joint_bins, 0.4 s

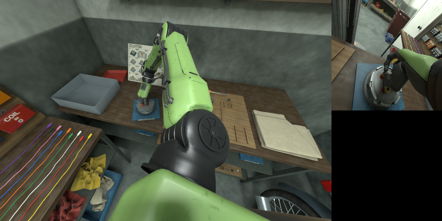R joints -63 120 69 65 41, 392 -470 97, 0 0 -100, 4 100 0, 0, tips 13 36 108, 25 53 109, 7 44 73, -10 41 66. Torso joints 747. Base. Head -66 52. Camera 79 -69 645, 25 -56 -79, -91 -41 0

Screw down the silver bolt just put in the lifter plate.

128 128 128 128 128 0 130 128 128 126 128 128 128 128 128 128 128 128 128 128 128 128 128 128
